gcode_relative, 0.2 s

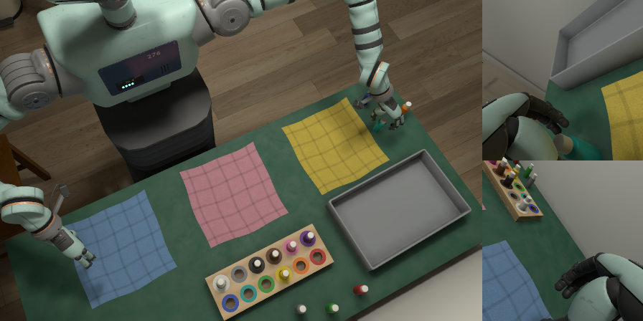R 385 -305 172, 0 0 -100, 97 26 0, 36, tips 13 15 104, 18 64 105, 3 64 105. L 387 609 59, 0 0 -100, -82 -58 0, 46, tips 13 -10 105, 18 -69 106, 3 -69 105. Base. Camera 682 -45 1152, -32 17 -93, 45 89 1

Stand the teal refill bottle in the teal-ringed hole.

T1 G91 G1 X0.0 Y0.0 Z0.0 A0.0 B0.0 C0.0 S36.7
T2 G91 G1 X-0.4 Y0.5 Z-6.4 A0.0 B0.0 C0.0 S45.9
